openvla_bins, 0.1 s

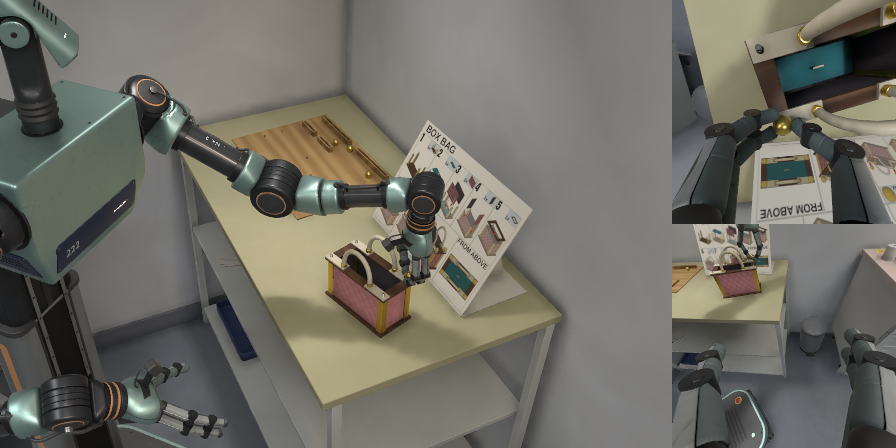R -237 298 1286, 73 12 67, 52 54 -66, 126, tips 0 -75 146, 12 74 147, -12 74 147. L 162 111 1657, -8 73 68, -38 -65 66, 12, tips 0 16 145, 12 -13 145, -12 -13 146. Base. Camera 1251, 1 -78 -62

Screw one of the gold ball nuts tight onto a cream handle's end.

128 128 128 128 128 128 255 128 128 128 128 128 128 128 128 128 128 128 127 125 159 157 0 128 128 128 128 128 128 128 128 128 128 128 128
